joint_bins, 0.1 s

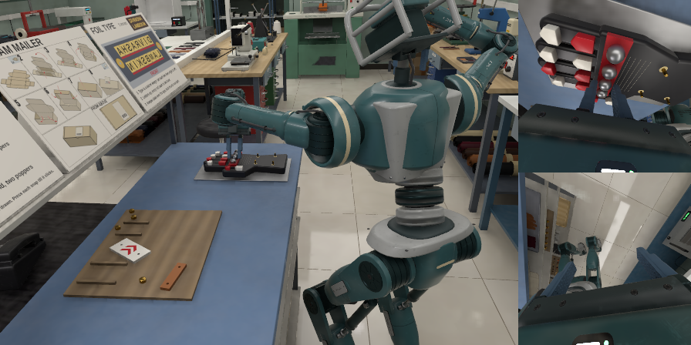R joints 148 66 -107 112 -53 115 -130, 312 -310 321, 0 0 -100, 0 -100 0, 110. L joints 95 32 -105 65 98 -105 -3, 516 288 59, -34 23 -91, -56 -83 0, 27. Torso joints 317. Base. Camera -787 800 646, 82 -38 -43, -44 -90 -5

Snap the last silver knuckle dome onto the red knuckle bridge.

128 128 128 128 128 128 128 255 129 128 129 128 128 127 128 83 128 128 128 128
